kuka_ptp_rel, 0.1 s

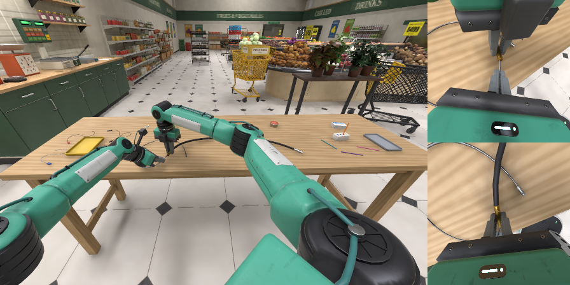R joints 80 37 -71 61 76 -97 -98, 750 -358 47, 0 -1 -100, -86 -51 0, 11. L joints 85 -18 -102 29 133 -45 127, 732 -300 36, 10 -73 -68, -99 -14 0, 3. Torso joints 564. Camera 122 -64 526, 61 -57 -54, -68 -73 0

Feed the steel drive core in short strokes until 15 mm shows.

R: GRIP(0.4)
L: PTP_REL {A1 -0.16, A2 -0.61, A3 0.24, A4 -1.15, A5 0.03, A6 -0.52, A7 -0.46}
L: GRIP(41.8)
